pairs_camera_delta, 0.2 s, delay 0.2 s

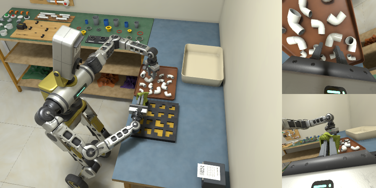R 3 15 1538, 18 -84 50, 98 13 -14, 6. L 78 -134 1811, 1 68 73, -63 -56 54, 40. Base. Camera 1292, -2 -68 -73

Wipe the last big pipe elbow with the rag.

R: position x=+0 y=+0 z=+0 grip=-1 | L: position x=+0 y=+1 z=+1 rotation rx=+0.0 ry=+0.5 rz=+0.4 | base forward=+0 left=+0 turn_left=+0.0
